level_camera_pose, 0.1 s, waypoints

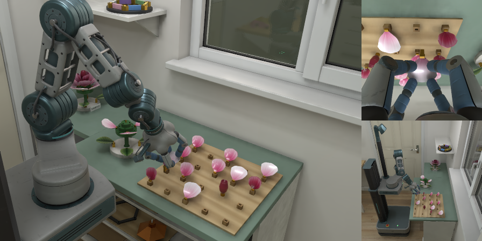R -8 630 951, 29 86 41, -22 -36 91, 34, tips 0 -26 157, 27 0 157, 0 28 158, -26 0 158. Base. Camera 771, 2 47 88, 100 -4 0
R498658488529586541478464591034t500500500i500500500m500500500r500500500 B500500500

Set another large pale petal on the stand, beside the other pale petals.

R489648502521587545464464586020t500525487i465500479m500464478r535500479
